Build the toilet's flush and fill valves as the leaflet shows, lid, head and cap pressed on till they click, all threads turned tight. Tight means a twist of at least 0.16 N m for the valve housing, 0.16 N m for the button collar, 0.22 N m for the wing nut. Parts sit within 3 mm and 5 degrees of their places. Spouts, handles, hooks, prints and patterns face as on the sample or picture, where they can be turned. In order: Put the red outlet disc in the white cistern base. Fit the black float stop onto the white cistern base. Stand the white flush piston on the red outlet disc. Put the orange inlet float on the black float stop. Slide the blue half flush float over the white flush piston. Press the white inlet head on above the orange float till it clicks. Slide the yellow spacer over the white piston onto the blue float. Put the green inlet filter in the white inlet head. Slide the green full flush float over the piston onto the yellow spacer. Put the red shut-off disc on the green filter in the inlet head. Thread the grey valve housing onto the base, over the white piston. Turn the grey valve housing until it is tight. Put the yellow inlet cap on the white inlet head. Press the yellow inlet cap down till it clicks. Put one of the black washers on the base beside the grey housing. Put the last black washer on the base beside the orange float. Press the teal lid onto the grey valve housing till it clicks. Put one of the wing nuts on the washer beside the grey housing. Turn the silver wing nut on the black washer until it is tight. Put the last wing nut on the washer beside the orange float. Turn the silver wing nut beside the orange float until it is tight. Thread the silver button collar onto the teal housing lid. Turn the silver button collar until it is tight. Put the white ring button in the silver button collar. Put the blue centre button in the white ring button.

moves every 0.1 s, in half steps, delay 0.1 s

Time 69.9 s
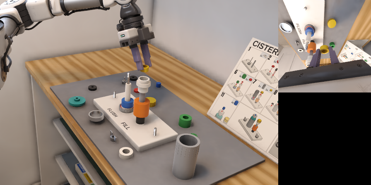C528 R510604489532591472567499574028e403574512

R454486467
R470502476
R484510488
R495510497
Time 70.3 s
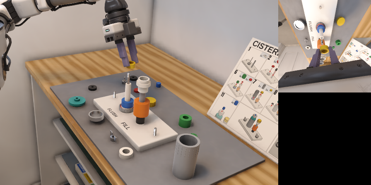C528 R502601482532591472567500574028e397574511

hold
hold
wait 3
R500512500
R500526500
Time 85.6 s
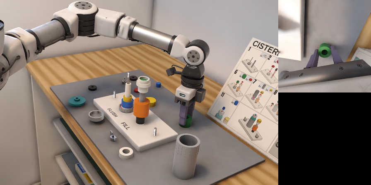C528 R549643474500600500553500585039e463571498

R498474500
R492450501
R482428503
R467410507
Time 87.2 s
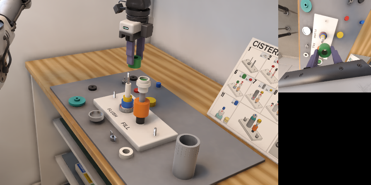C528 R503598483500600500553500585039e416549506

R486518504
hold
R500504500
hold
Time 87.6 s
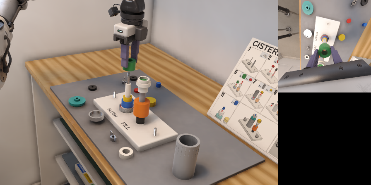C528 R501601483500600500553500585039e414550507

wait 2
R500512498
R502526498
R502544498500500498500
R502556500
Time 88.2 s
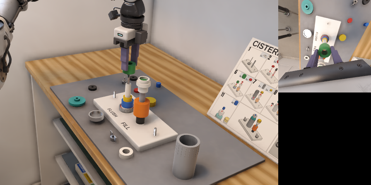C528 R501605483500600500553500585039e415552507

R498552500
R500536500
R500522500
R500516500
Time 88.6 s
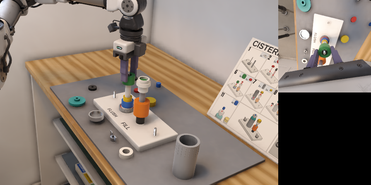C528 R501614483501600500553500585039e414556509

R500508500
hold
hold
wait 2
R500512500
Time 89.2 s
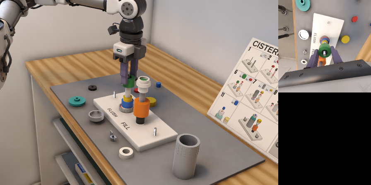C528 R501615483501600500553500585039e414556509

R500524500
R500540500
R500546500500500500513
R500540500
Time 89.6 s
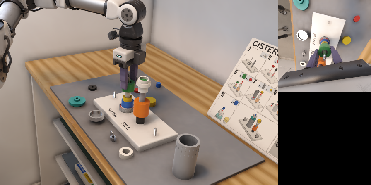C528 R501622483501600500553500585039e415559510

R500524500
R500510500
hold
hold
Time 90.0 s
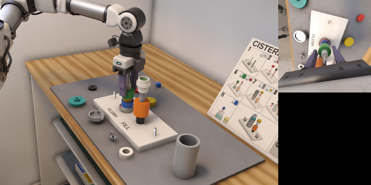C528 R501625483501600500553500585052e415561510

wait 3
R500488500
R500472500
R500446502500498500500
R501426506500496500500
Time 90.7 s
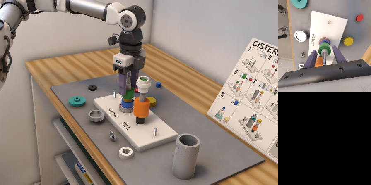C528 R501621483501600500553500585052e415558509

R503416518500492500500
R505422534500484502500
R510448551500476502500
R512476565500470500500
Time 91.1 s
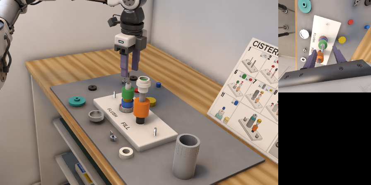C528 R502605487500600500546500589052e414552507

R514508575500464500500
R515530583500462500493
R517552584500462500500
R515566583502462500500
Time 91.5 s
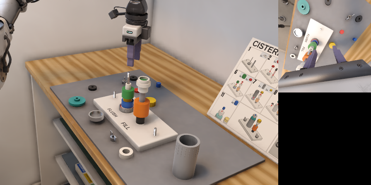C528 R505608503500600499523500597052e415554508

R514576579502462500500
R513582573502466500500
R512588565500470500500
R510588553500476500500
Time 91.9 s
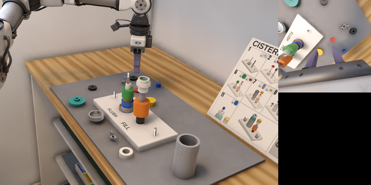C528 R507623519500600500498500600045e418562510

R508574537502482500500
R505558521502490498500
R502538510
R501524506500498500500
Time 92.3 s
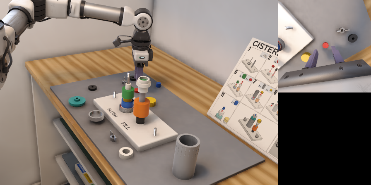C528 R509638525500600500487500599045e420568512

R500510502
R500504500
hold
hold
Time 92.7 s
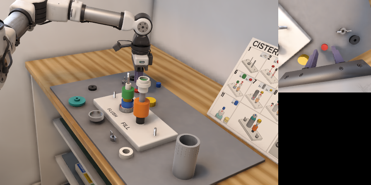C528 R508640526500600500486500599045e420569512

hold
R500506500
R500514500
R498524500
R500526500
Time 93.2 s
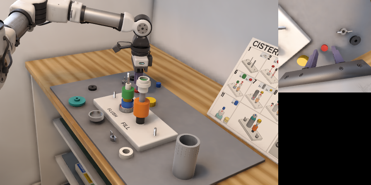C528 R508642526500600500486500599045e421570512

R500522500
R500514500
hold
hold
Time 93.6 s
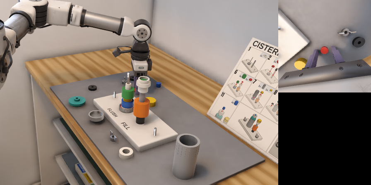C528 R508645526500600500486500599045e421572512

R500500500502500500476
hold
hold
hold
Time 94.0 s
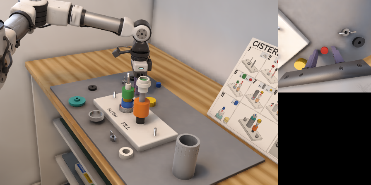C528 R508645526500600501486499599031e421572512

hold
hold
R500498500
R500488498498498500496
R499476496
